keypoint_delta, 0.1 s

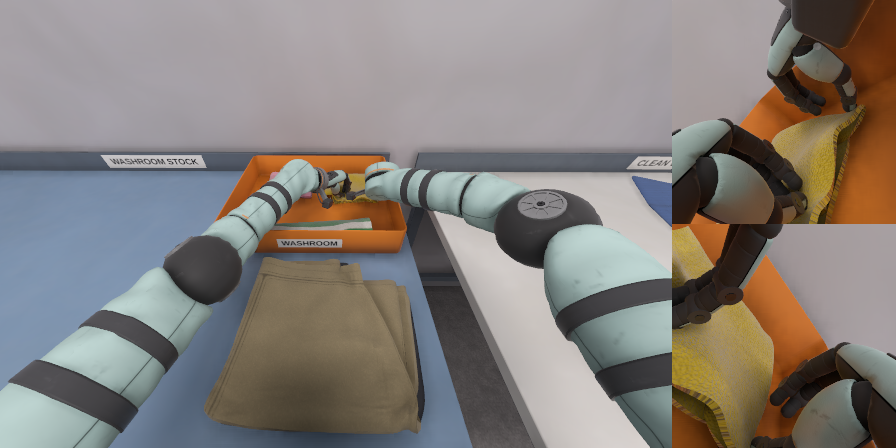R 129 401 574, 18 92 34, 8 -36 93, 27, tips 13 19 104, 18 59 105, 3 59 106. L 23 400 561, 26 92 30, -60 40 -69, 2, tips 14 -35 102, 18 -50 104, 3 -50 104. Base. Head 0 26. Camera 1228, 0 68 73, 100 0 0

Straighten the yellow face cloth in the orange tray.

R500502500501502497501499505t499497501 L494502502498502498503499504t499503501i500500500m500501499 B500500500
